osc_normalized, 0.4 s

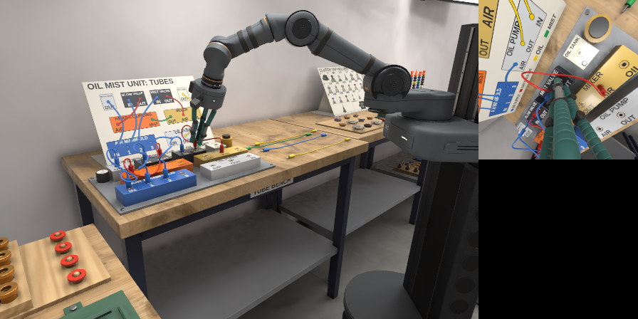R 777 -18 900, 30 -20 -93, -86 -48 -17, 15. Base. Camera 566 995 1184, 6 -94 -33, -100 -7 0

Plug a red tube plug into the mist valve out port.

[-0.003, -0.001, -0.026, -0.006, 0.000, 0.014, 1.00, 0.000, 0.000, 0.000]
